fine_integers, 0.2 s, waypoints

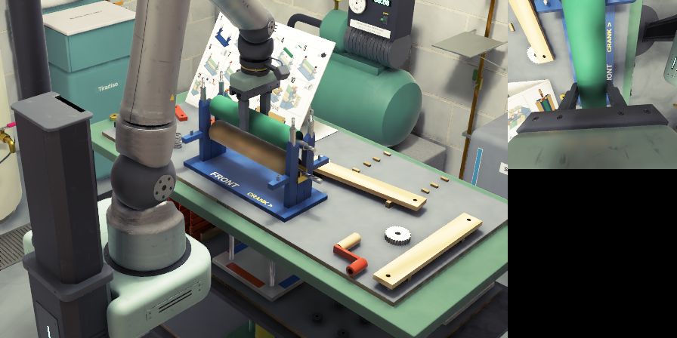R 419 101 167, 0 0 -100, -100 0 0, 50. Base. Camera -645 -963 904, 62 61 -50, 71 -70 2
41920,10104,16746,22171,-22215,42,5045,0,0,0

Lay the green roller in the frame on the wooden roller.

41905,10102,16993,22195,-22241,87,4030,-1,-9,0
